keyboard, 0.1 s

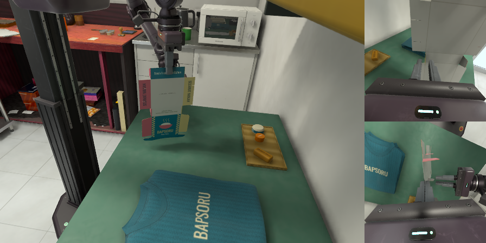R -32 246 687, 0 100 0, -28 0 96, 0. L 3 382 754, 25 32 -91, -96 -1 -27, 16. Base. Camera 568, 2 53 84, 100 -4 0

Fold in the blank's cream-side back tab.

L> a3 r8 w12
